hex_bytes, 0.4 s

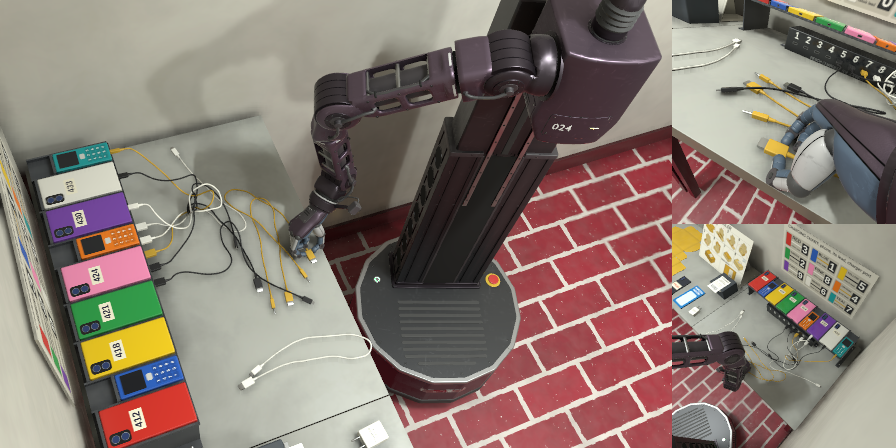R 118 1451 818, 16 91 -39, -88 -5 -47, 6, tips 15 25 90, 15 51 92, 6 36 63, -8 34 56, -18 33 50. Base. Camera 1450, 11 84 53, 99 -12 0

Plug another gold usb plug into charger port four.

82F8107A081380880AFFF8058108007F98038038018017CC8008007E28058017DE800800800
